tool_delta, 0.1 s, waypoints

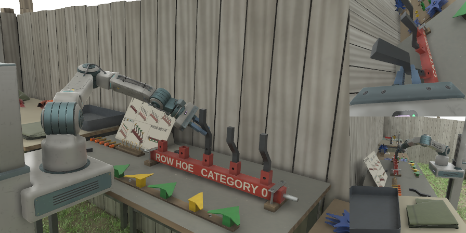R 131 327 1220, 83 55 -12, -50 64 -58, 15. Base. Camera 552, 0 22 98, 100 -2 0

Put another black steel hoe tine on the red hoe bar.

R499501500499501500485
